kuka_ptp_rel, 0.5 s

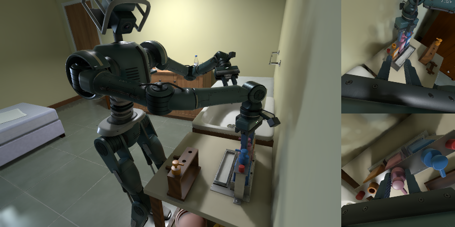R joints 78 2 -78 41 -106 88 58, 602 -47 138, 0 0 -100, -34 -94 0, 32. L joints 35 54 -23 112 -89 62 -26, 496 181 285, 42 -73 -53, -87 -49 -1, 30. Torso joints 446. Base. Camera 636 -655 546, -45 79 -42, 88 46 -8

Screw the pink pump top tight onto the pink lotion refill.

R: PTP_REL {A1 -0.06, A2 -0.03, A3 0.25, A4 0.02, A5 -0.23, A6 0.14, A7 7.31}
R: GRIP(27.0)
L: PTP_REL {A1 0.07, A2 -0.04, A3 -0.03, A4 -0.04, A5 -0.01, A6 0.04, A7 0.02}
